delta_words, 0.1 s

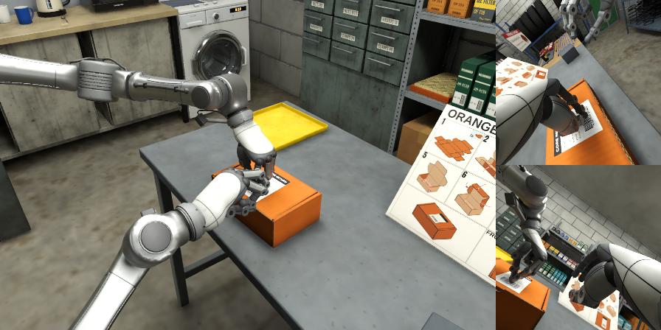R 1 479 613, 61 62 50, 48 -79 39, 24, tips 15 30 134, 26 71 136, 7 71 135, -11 44 71. L 2 570 784, 0 100 0, -66 0 75, 0, tips 19 -50 131, 27 -55 135, 4 -46 131, -11 -46 63. Base. Camera 667, -1 55 84, 100 3 0

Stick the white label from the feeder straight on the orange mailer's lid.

R right 0 tipaway 0 close 1t500499500i500500500m500500501r500500500 L left 2 down 9 near 1 tipaway 0t499502501i500501500m502495503r500499497 B500500500
